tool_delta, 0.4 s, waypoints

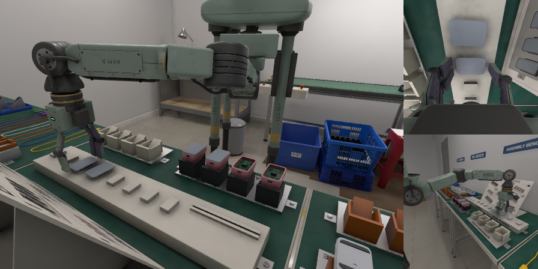R -308 283 501, 0 100 0, -52 0 -85, 75. Base. Camera 309, 0 39 92, 100 -1 0

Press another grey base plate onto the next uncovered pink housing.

R501500501500500499480 B500500500
